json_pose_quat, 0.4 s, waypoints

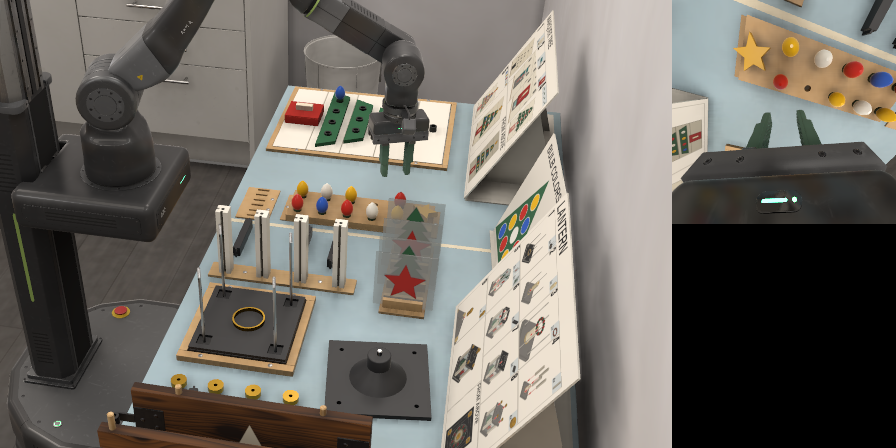R 629 44 82, -1 0 -100, -93 -38 0, 36. Base. Camera 760 -1529 1041, -13 81 -57, 98 17 2
{"arm": {"position": [0.629, 0.044, 0.082], "rotation": [0.000, -0.830, 0.557, 0.004], "gripper": 0.036}, "base": [0.000, 0.000, 0.000]}

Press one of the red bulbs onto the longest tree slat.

{"arm": {"position": [0.648, 0.003, 0.079], "rotation": [-0.001, -0.843, 0.538, 0.001]}}
